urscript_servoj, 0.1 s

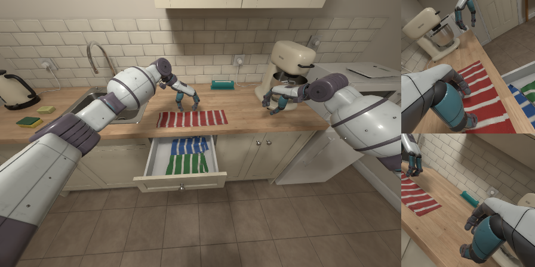R joints 51 61 -17 106 61 -58 10, 757 -420 1045, 24 8 -97, 94 25 25, 37, tips 21 29 153, 30 87 154, 6 86 154. L joints 94 21 -63 63 92 -74 -48, 869 11 993, 1 1 -100, -14 99 1, 51, tips 21 -22 153, 30 -94 155, 5 -94 154. Torso joints 483. Base. Head -5 45. Camera 195 -7 1448, 70 -6 -71, -9 -100 0
servoj([0.8944, 1.0725, -0.3050, 1.8542, 1.0663, -1.0199, 0.1785]) # right
rq_move(177) # right
set_thumb([0.021, 0.029, 0.153]) # right
set_index([0.030, 0.087, 0.154]) # right
set_middle([0.006, 0.086, 0.154]) # right
servoj([1.6472, 0.3727, -1.1017, 1.1023, 1.6045, -1.2863, -0.8402]) # left
rq_move(146) # left
set_thumb([0.021, -0.022, 0.153]) # left
set_index([0.030, -0.094, 0.155]) # left
set_middle([0.005, -0.094, 0.154]) # left
set_torso([0.483])
set_base([0.000, 0.000, 0.0000])
set_head([-0.0860, 0.7855])

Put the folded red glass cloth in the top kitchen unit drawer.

rq_move(176) # right
set_thumb([0.021, 0.030, 0.153]) # right
servoj([1.6258, 0.3410, -1.1018, 1.0691, 1.6181, -1.3018, -0.9323]) # left
rq_move(147) # left
set_index([0.030, -0.094, 0.154]) # left
set_base([0.000, 0.000, 0.0004])
